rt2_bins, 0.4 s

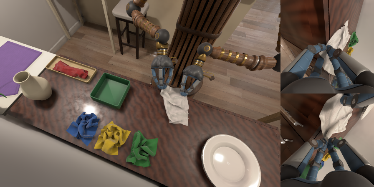R 591 -124 54, 71 31 -63, 68 -7 73, 1, tips 0 -11 181, 13 3 182, 0 9 182, -11 -1 181. L 563 24 10, 79 -8 -60, 49 66 57, 0, tips 0 7 182, 15 -4 182, 2 -11 184, -12 0 182. Base. Camera 1036 -112 745, -44 -15 -88, -35 93 2

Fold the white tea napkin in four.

0 129 128 130 134 132 121 255 128 128 128 128 128 128 128 128 128 128 128 128 129 130 133 126 132 130 255 128 128 128 128 128 128 128 128 128 128 128 128 128 128 128
